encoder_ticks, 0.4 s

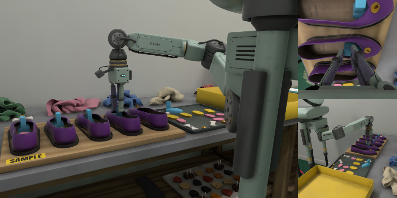R joints 34 108 -79 101 -70 97 -20, 679 159 918, 0 0 -100, 100 0 0, 19. Torso joints 572. Base. Camera -140 474 1131, 86 -46 -21, -47 -88 1
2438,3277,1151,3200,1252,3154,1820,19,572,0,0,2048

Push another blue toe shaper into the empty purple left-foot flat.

2416,3274,1136,3142,1236,3159,1779,14,572,0,0,2048
